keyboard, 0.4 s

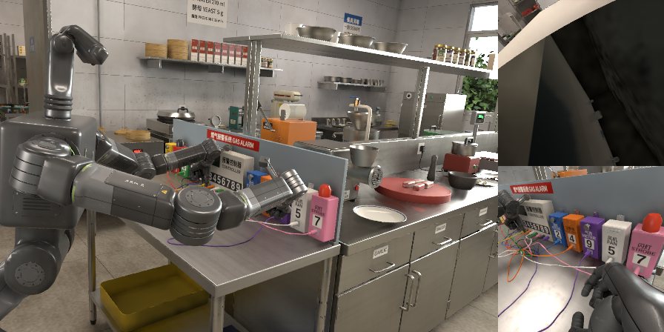R 56 393 1129, -57 74 34, 52 0 86, 14, tips 17 27 106, 17 67 108, 6 43 74, -10 40 66, -22 39 59. L -179 473 1733, 13 98 15, 68 3 -74, 11, tips 15 -33 124, 24 -58 125, 6 -60 125, -10 -43 56, -22 -42 51. Base. Camera 526, 1 21 98, 100 -6 0

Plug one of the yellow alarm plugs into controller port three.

R> x1 L> d1 w1 x11 thumb 1 -7 -2 index -1 2 -1 middle 0 2 -1
